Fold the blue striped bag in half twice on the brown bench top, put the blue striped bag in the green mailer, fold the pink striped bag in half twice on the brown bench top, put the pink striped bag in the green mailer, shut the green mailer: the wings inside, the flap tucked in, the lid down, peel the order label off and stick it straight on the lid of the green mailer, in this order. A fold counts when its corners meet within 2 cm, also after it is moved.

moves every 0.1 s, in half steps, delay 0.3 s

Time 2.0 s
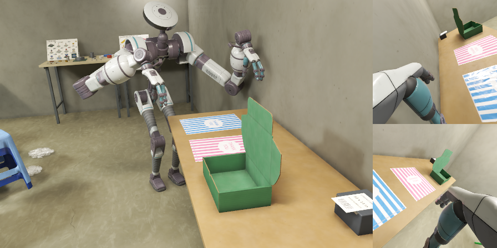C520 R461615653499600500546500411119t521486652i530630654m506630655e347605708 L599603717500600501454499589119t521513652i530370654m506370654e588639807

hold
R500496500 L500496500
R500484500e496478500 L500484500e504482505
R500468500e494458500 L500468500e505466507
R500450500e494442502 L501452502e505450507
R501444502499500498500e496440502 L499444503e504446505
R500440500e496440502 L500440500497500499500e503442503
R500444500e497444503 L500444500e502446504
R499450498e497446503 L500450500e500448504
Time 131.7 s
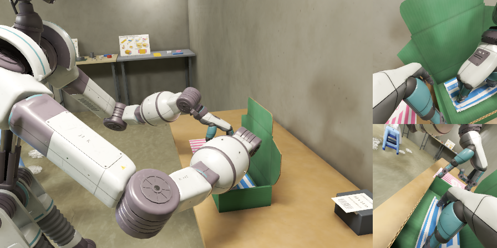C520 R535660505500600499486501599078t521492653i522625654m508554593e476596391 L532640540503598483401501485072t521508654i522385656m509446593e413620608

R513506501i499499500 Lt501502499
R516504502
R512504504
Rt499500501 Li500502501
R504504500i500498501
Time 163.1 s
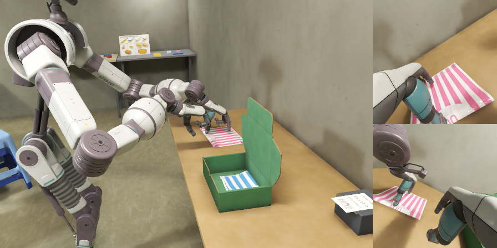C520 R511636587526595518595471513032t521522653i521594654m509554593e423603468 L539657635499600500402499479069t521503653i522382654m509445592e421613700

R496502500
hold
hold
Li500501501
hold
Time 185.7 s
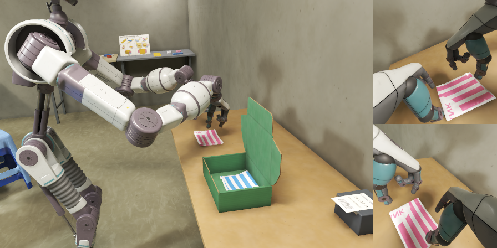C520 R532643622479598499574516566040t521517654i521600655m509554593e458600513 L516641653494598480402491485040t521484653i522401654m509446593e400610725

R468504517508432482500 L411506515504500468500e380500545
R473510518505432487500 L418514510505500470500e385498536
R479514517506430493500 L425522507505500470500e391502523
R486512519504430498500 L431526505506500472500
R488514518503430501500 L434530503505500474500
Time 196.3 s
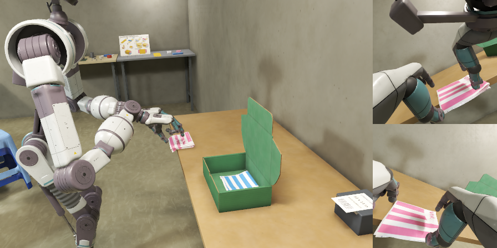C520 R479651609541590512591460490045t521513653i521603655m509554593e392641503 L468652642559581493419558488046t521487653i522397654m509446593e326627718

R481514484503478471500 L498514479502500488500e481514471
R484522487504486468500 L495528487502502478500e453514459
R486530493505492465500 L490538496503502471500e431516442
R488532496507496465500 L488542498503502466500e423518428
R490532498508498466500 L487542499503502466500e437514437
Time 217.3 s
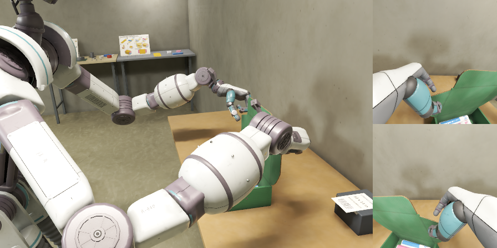C520 R570607468490571570599500515017t521532653i523584655m509554593e459593359 L557608552511571430401501485017t522469653i523416654m508446592e421613610

Rt500507500i500496500 Lt500495500i500503500
L500500500i500503500
Rt500505500i500496501 Lt499496500i500504500
Rt500505500i500496501 Lt499496500i500504500
Rt500505500i501495500 Lt500496500
Rt500505500i501493500 Lt500496500i500504500
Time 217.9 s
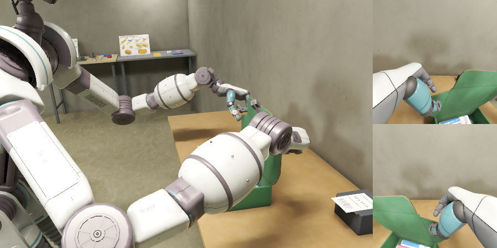C520 R570608468490571570599500515010t522537653i523581655m509554593e459593359 L557608552511571430401501485012t522464653i523418655m508446592e421613610

Rt500505500i501493500 Lt500496500i500504500
Rt500505500i501494500 Lt500496500i500504500
Rt500505500i501493500 Lt500496500i500504500
Rt500506500i501493500 Lt500496500i500504500
Rt499502499i500496499 Lt500496500i501504500
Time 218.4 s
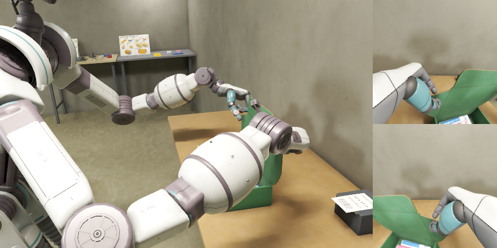C520 R570608468490571570599500515000t522545654i524573656m509554593e459593359 L557608552511571430401501485003t521458653i524424655m508446592e421613610

Rt500508497i501491496m500500499 Lt500496500i501504500
Rt502517493i503484493m500500496 Lt500495500i501504500
Rt503526490i504479490 Lt500495500i500504500
Ri504478490m500500496 Lt499500500i500505500
Rt502522491m500500496 Lt501493497i501507497m501500499
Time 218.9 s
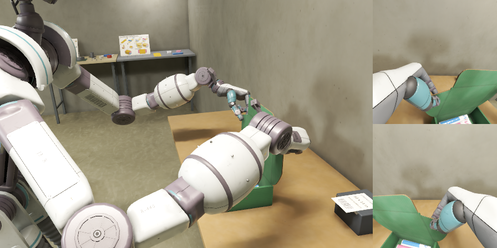C520 R570608468490571570599500515000t522548653i525566655m509554592e459593359 L557608552511571430401501485000t522453653i525430655m508446593e421613610

Rm500500496 Lt502484493i503515493m501500496
Rm500500496 Lt503475490i504521490
Li504520491m500500496
Rm500500496 Lt502479492m500500496
Li503521491m500500496
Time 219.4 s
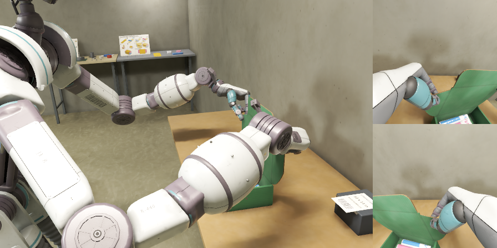C520 R570608468490571570599500515000t523551653i528567655m509554586e459593359 L557608552511571430401500485000t522450653i525432654m509446590e421613610

Ri501477490m500500496 Lm500500496
hold
Rt502521492m500501498 Lm500500496
R499500498502502499500
R497500499502508499500 L498500501500492500500
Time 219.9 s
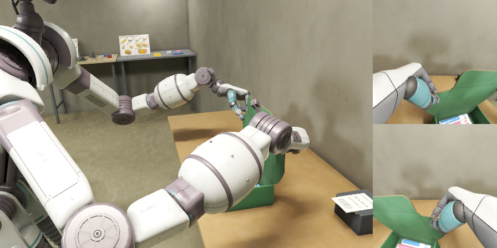C520 R570608468490571570599500515000t523551653i528567655m509554580e459593359 L557608552511571430401500485000t521449652i525432654m509446584e421613610

R493500499500516500500 L496500500500484500500m500499497
R491500499500526500500 L490502498500474500500
R488502498500534500500 L488500496500466500500
R487502499500538500500 L486502497500462500500
R487502501500538500500e480528508 L488502498500462500500
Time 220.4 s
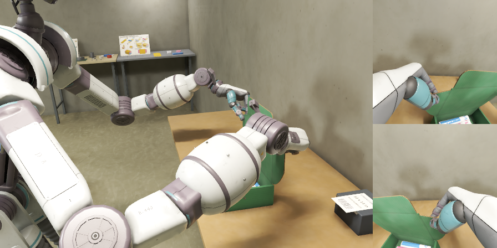C520 R569608468495571571600500507000t524551653i529567655m509555579e456595358 L557608552516571431402500478000t521449652i525432654m509445580e418615609

R486502502500538500500 L488502496501462502500
R486502502498538501500 L486502493501462502500
R481502501499538503500 L484502492500460500500
R482500503500538500500t503520492 L483502490500460500500
R483502505500540500500 L485502489502462499500
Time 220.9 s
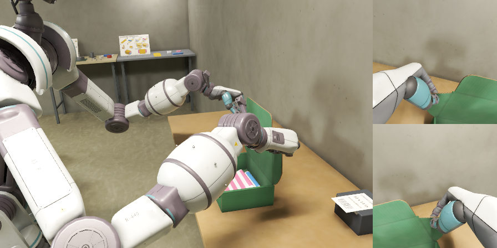C520 R567608468516571569597500478000t523551653i529567655m509555579e452600359 L555608552535570438413500451000t521449652i525432654m509445579e413622604

R483502507500540500500 L485500489503462501500t505480492e504528446
R482500509498538501500t505520492i500476489 L486500486501462502500e509526444
R480500515498538501500 L486502482501462502500e513526436
R479504517498538501500 L485504478501462502500e516526429
R479502522498538501500t507519492i501476489 L484502472502462499500t507481493e520522427
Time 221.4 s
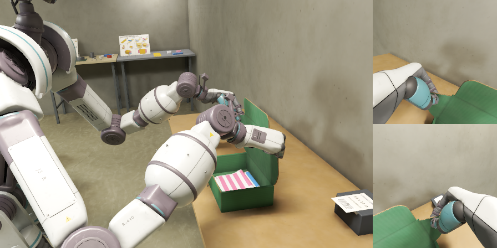C520 R564608468538570560584500446000t522552652i529567655m509555579e449612369 L551608551554570453435500424000t519448652i525432654m509445579e412631590

R475504534498534501500 L486502460500464500500e523518425
R473504546500530500500 L488502449501470502500
R476502557499520498500t508515494e518520570 L495500440502482499500t508485494
R481504560498510496500e514514555 L499504440503492497500
R481508549501502491500e500514530 L497508450502498490500t503480492
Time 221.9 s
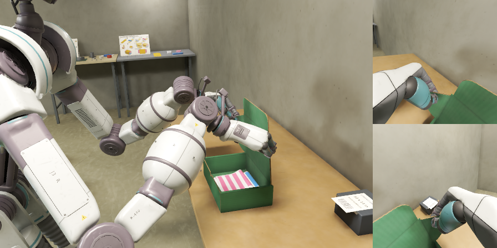C520 R559608471557570543560500420000t521555651i529569656m509555579e452622389 L547608546567570475466500406000t520446651i525430655m509445579e416637570

R479512539501500487500e485518515 L491512456501500487500
R484510524500498489500 L492510471t499480492
R494506518 L499506477
Lt498481492
R502506514501494502500
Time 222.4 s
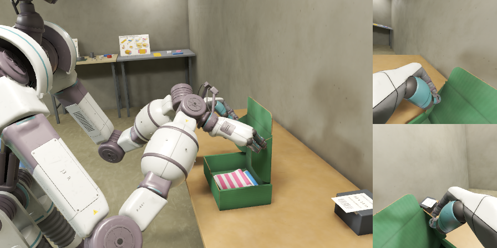C520 R555608480565566538552497415000t526550653i528571656m509555579e451625396 L546608538573566484475503403000t526449653i524428655m509445579e415640564

Rt500520492i501472488 Lt497481492
R493510514501494497500 L497510486500508496500
R483518511501494491500 L487518484502508488500
R468528507499492483500 L473526483505508481500t496481492i505527489
R457538505500492474500e440518455 L462536481506508474500e413520530
